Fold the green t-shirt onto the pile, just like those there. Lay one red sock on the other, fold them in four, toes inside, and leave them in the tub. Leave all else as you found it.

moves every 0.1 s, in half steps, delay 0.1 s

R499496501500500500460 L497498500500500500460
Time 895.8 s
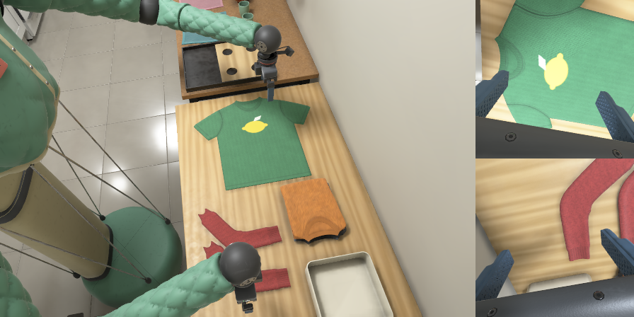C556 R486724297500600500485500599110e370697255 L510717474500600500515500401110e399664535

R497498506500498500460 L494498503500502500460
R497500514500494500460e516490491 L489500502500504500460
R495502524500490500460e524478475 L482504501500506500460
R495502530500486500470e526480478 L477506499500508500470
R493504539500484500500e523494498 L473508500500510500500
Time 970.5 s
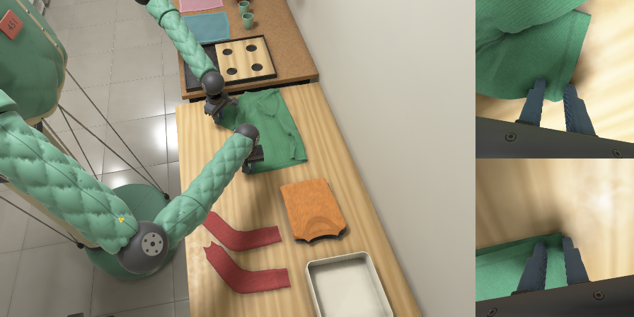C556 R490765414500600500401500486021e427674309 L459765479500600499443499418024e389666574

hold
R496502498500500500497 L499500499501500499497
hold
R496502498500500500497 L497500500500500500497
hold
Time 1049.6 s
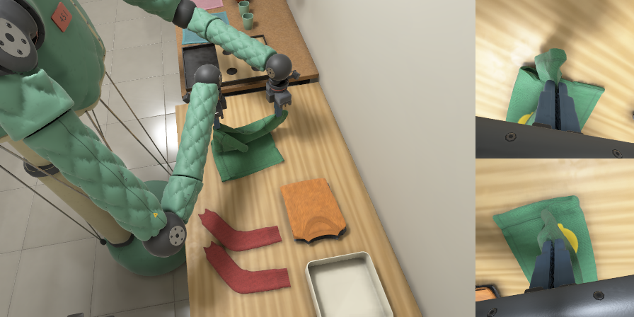C556 R462728442502600491476510597002e432698326 L520736460502600490540490409003e428681551

R485486555494500500500e584464550 L490492536496516498500
R485492555494500500500e583460554 L489494538493516498500
R485498555494498500500e579460555 L489498535492516497500
R484502556494498500500e577458562 L489502538493516495500
R484508556494498500500e572456566 L489506538495518494500
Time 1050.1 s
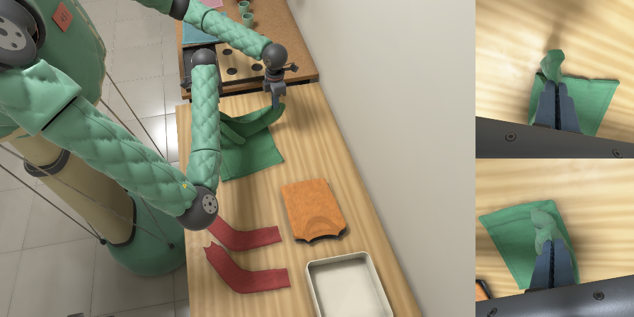C556 R459727457503599485475515595002e454688339 L518736470503599484525484405003e423678562

R485514557494498500500e568452571 L486510540496518496500
R484520556494500500500e564452575 L486514540494518497500
R484522556494500500500e559452579 L487516539493516495500
R484524553494498500500e538470576 L487518539493516495500
R485526552494498500500e510494573 L489520538495518494500
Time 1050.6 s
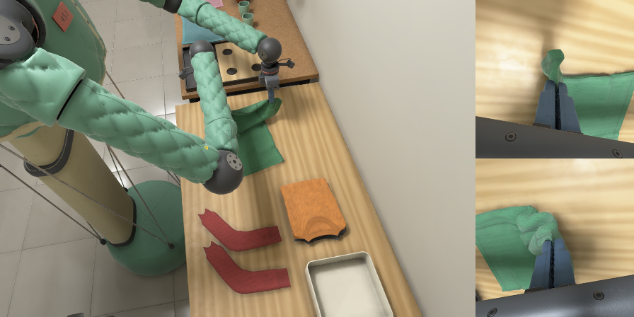C556 R455732473503598478474522594002e471676359 L515740481504598478509478403003e416675571

R484530550494498500500e493508569 L489522538495518494500
R484530548493498498500e489512568 L487522536495516494500
R487530545493498498500e489512565 L487522536493516495500
R486534543494498500500e488510563 L489524535493514495500
R489534541494498500500 L490524531495512494500
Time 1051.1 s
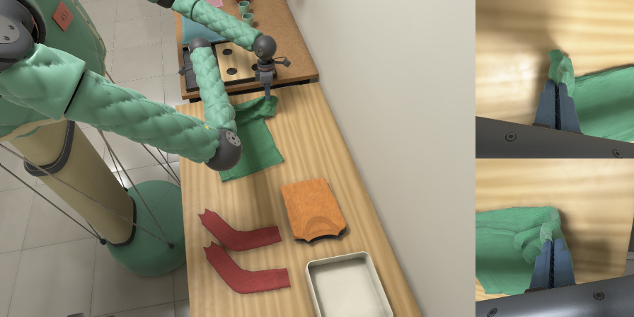C556 R451741487504596472472528592002e471678377 L512747492504596472492472404003e408673578

R489536538494498500500 L490528528495512494500
R487538536494500500500 L490528528496512496500
R487536531496500498500 L492526527496512496500
R491532525496498498500 L492526521496510496500
R491530522496498498500 L494524517496508496500
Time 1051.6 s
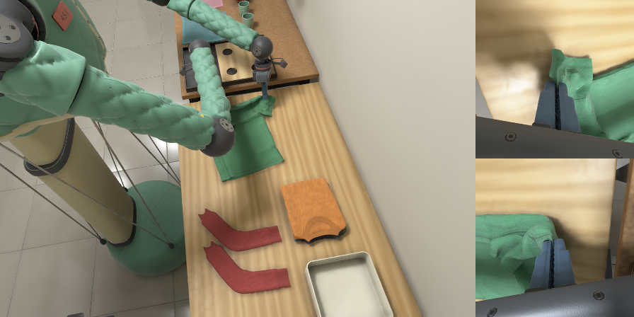C556 R449752497505594467471533590002e466681391 L510755500505594466480468407003e403673582

R492528518 L494520514497508497500
R492524515497500500500 L495518513497506497500
R495520513 L495516513497506497500
R495514510499500499500 L497510508
R495510507 L496506504499504499500
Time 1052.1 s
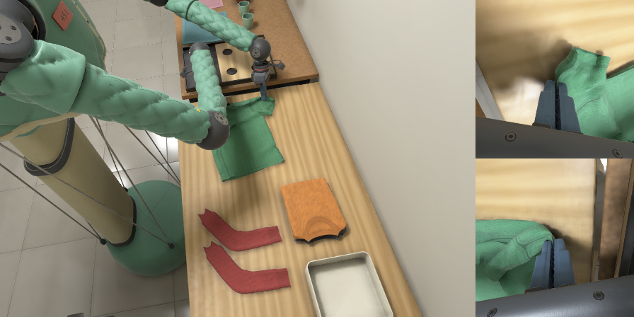C556 R447759502505593464471536589002e462683399 L509761504506593463474466410003e400674583

L497502500
R499500499 L497500500
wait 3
L499496499
L499496496
R499498496 L500494494
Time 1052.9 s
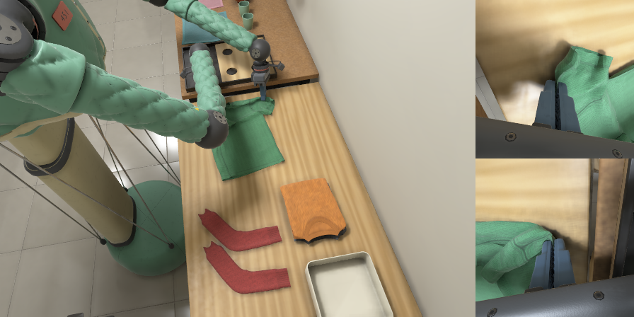C556 R447761503505593463471537589002e461683400 L509762505506593463472465410003e399674583

hold
hold
hold
hold
R497494500503500500524 L497496500504500499523
